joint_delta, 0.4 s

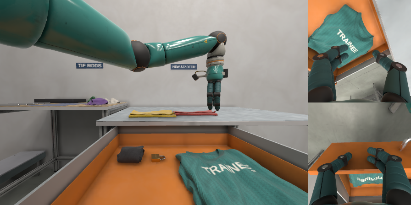R joints 78 74 -50 135 73 -84 -49, 414 -175 102, 15 13 -98, -61 79 1, 36, tips 0 -27 145, 12 26 146, -12 26 147. L joints 118 42 -61 68 -97 100 52, 640 85 248, 10 -1 -99, 99 1 10, 59, tips 0 40 146, 12 -35 146, -12 -36 147. Torso joints 331. Base. Head 34 3. Camera 163 51 276, 82 57 -5, 57 -82 0

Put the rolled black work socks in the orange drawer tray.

R517470493470494490497500t500499500i500501500m500501500 L500500500499500500499495t500496500i500500500m500500500 B500500500 E500500
